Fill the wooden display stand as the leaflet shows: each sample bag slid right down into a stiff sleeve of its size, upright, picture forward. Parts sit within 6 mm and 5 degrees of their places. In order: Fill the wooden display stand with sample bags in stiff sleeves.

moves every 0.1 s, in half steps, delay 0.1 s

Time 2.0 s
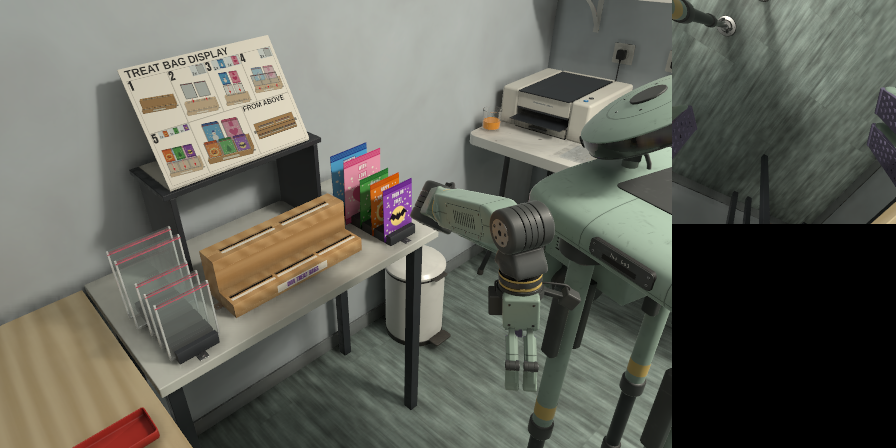C531 R565664402507599489476491403120e546641489

hold
R500496500
R500486500e500486500
R500472500e500470500
R500458500e500458500
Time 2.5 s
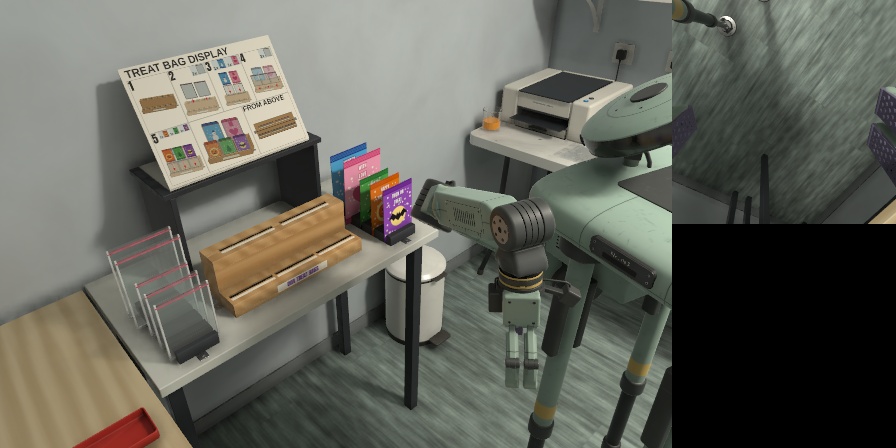C531 R565661402507599489476491403120e546638489

R500450500e503454499
R500450500e503454497
R500458500e501460498
R500460500e500460500
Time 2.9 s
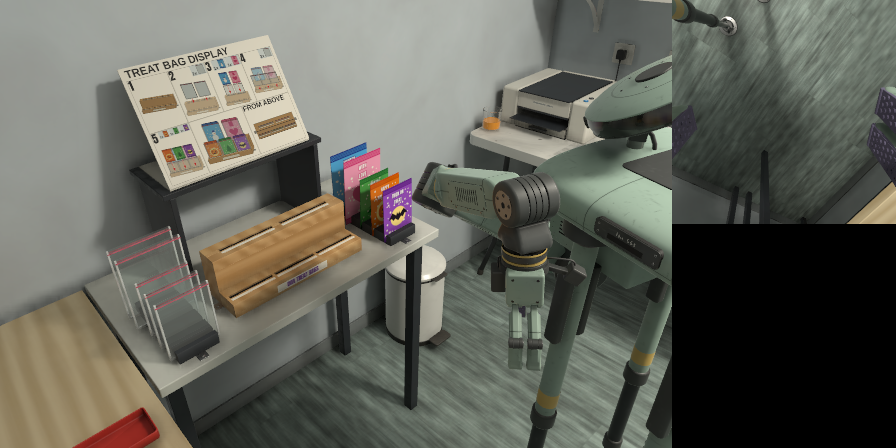C531 R565650402507599489476491403120e546628489

R500460500e500460500
R500464500e498462499
R500460500e498460499
R500458500e500458500
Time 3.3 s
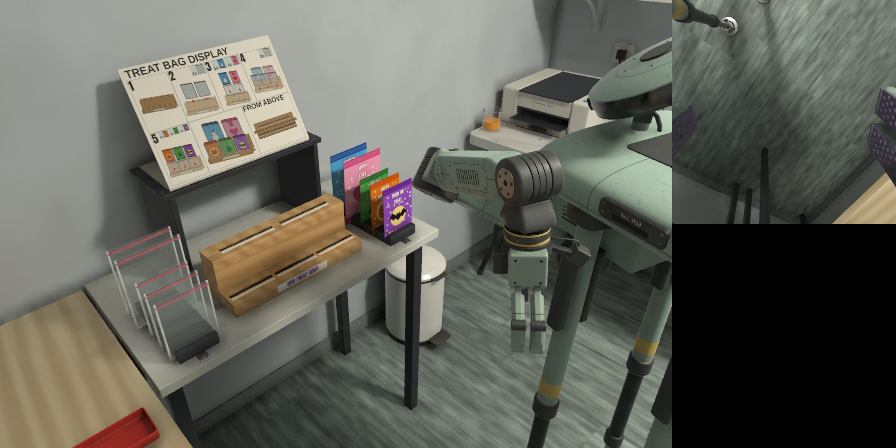C531 R565642402507599489476491403120e546620489

R500458500e500458500
R500456500e500456500
R500462500e499458502
R500476500e497466503
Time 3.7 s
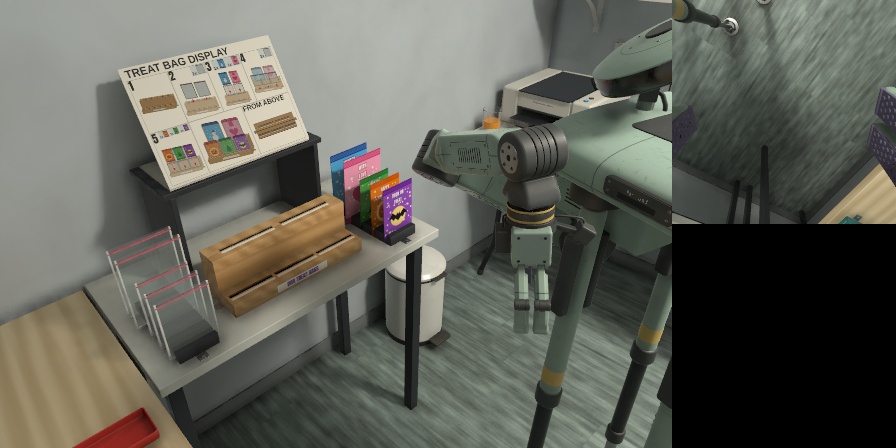C531 R565633402507599489476491403120e546611489

R500488500
R500498500
hold
hold
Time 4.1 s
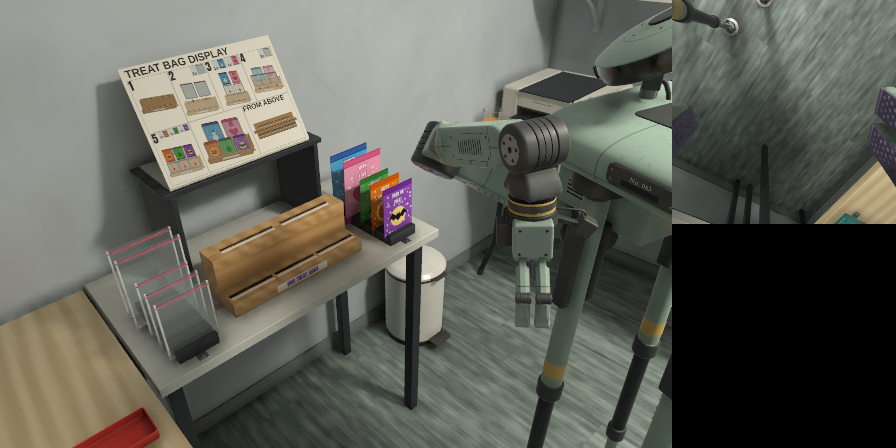C531 R565632402507599489476491403120e546608489

hold
hold
B501503500
B503508501
B506514503
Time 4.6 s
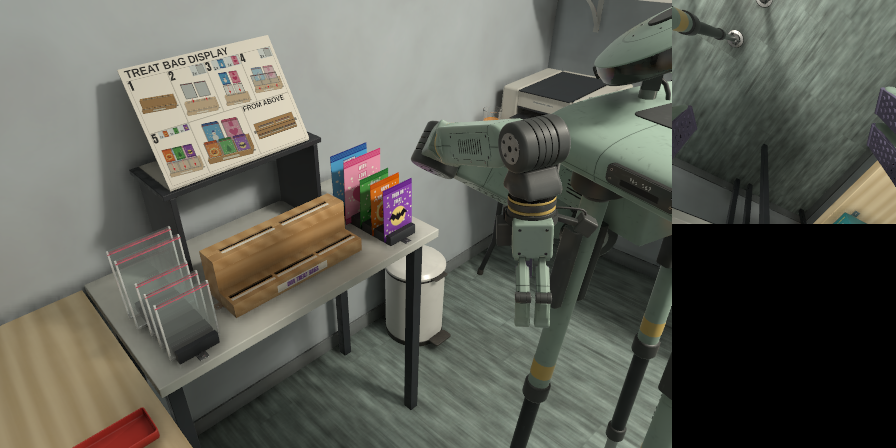C531 R564631402507599489476491403120e544608489

B508519504
B511525505
B513529505
B514533506
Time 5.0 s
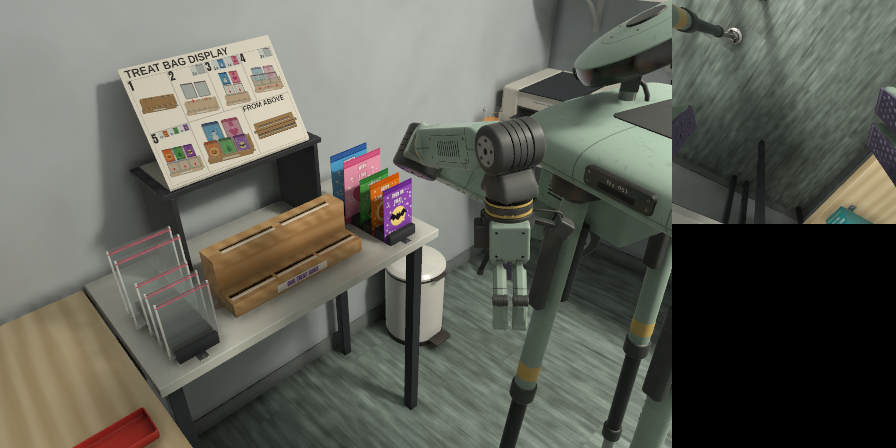C531 R553631400507599489477491403120e533608488

B516537506
B517540507
B517541507
B517542508
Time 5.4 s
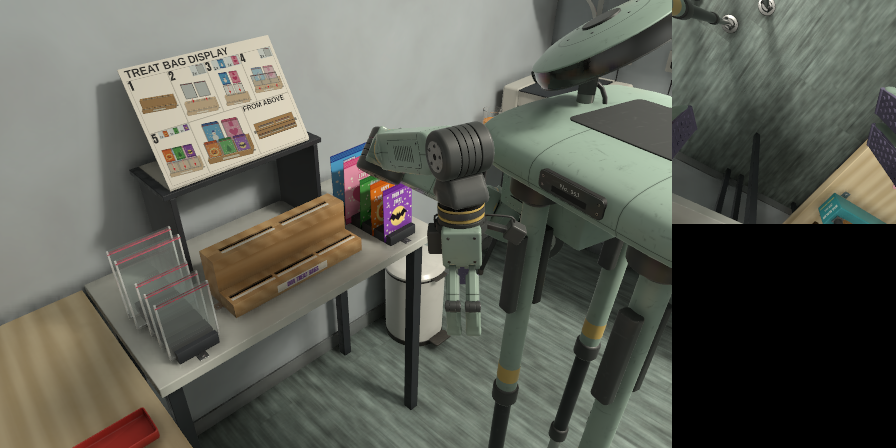C531 R536631399507599489479491403120e513608486

B517541508
B517540507
B516538507
B515537507
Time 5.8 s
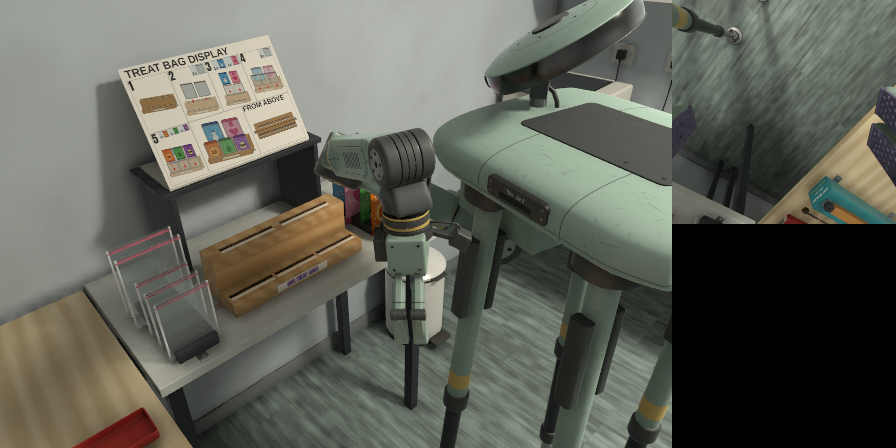C531 R517631396508599489482491402120e493608482

B514534506
B513529505
B511525504
B508519503
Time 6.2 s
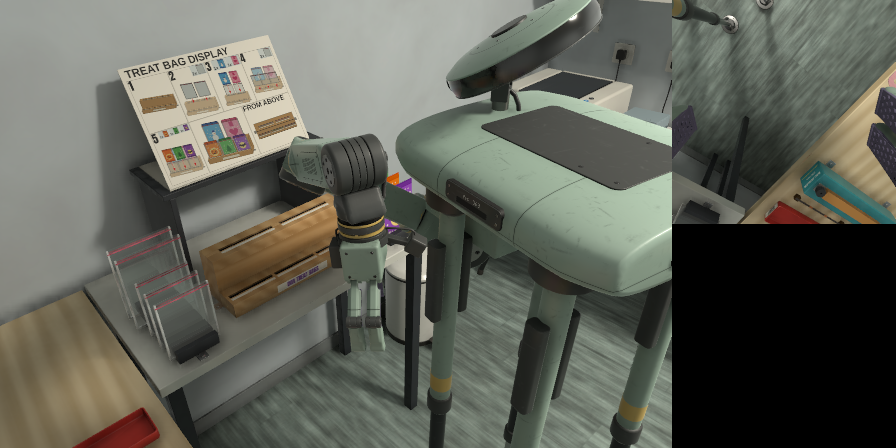C531 R504631394508599489483491402120e478608480

B506513503
B503508502
hold
hold
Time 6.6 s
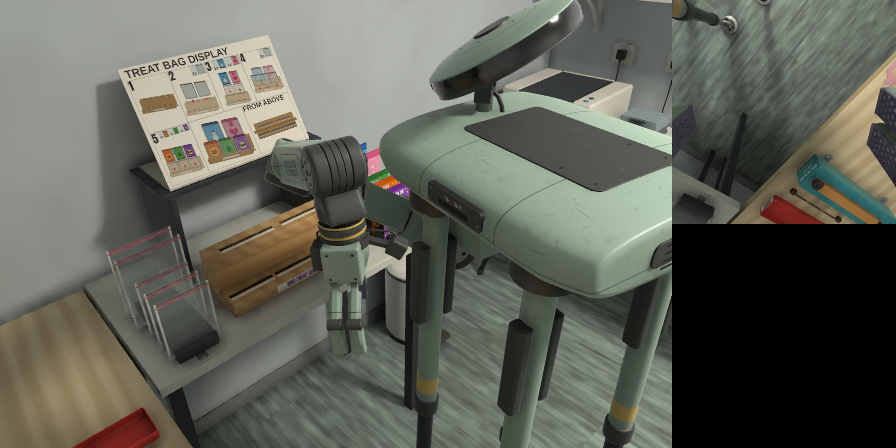C531 R499632393508599489484491402120e473608479

hold
hold
hold
hold
hold
